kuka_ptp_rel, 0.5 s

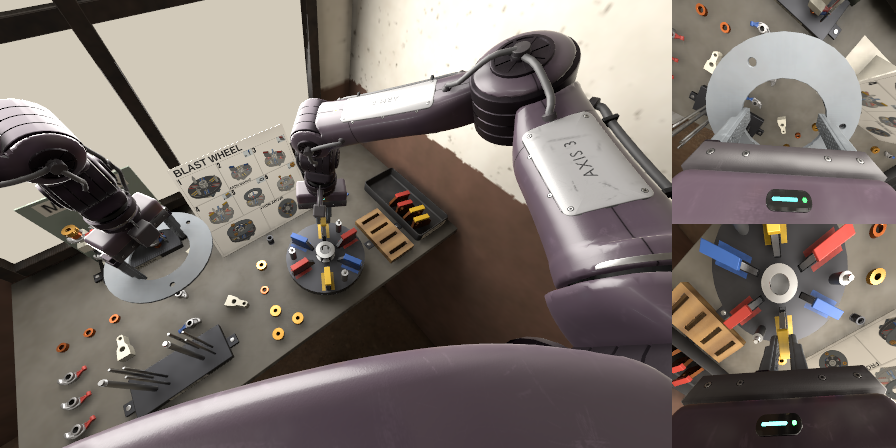R joints 98 13 -120 79 -63 13 -17, 531 -67 906, -1 0 -100, 12 99 0, 13. L joints 120 53 -129 109 -71 11 16, 457 279 990, 0 0 -100, 81 -59 0, 96. Torso joints 778. Base. Camera 129 -13 1477, 55 -12 -83, -21 -98 0

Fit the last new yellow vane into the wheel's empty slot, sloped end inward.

R: PTP_REL {A1 -0.39, A2 -0.24, A3 -0.28, A4 -0.16, A5 0.37, A6 -0.58, A7 -0.10}
R: GRIP(0.3)
L: PTP_REL {A1 -0.03, A2 -0.07, A3 0.00, A4 -0.08, A5 0.01, A6 0.04, A7 -0.01}
L: GRIP(110.0)
